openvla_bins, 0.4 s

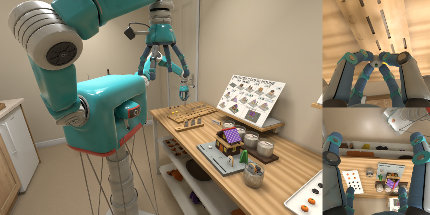R 3 -105 494, 5 94 33, 35 -33 88, 126, tips 0 -73 123, 72 0 123, 0 72 123, -72 0 123. L 202 -73 1477, 6 94 34, 82 15 -55, 17, tips 0 16 123, 15 0 123, 0 -15 123, -15 0 123. Base. Camera 598, -5 -94 -33

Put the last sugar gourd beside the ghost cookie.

128 128 128 128 128 128 255 128 128 128 128 128 128 128 128 128 128 128 128 139 152 57 134 160 136 5 128 128 128 128 128 128 127 128 128 128 128 128 128 128 128
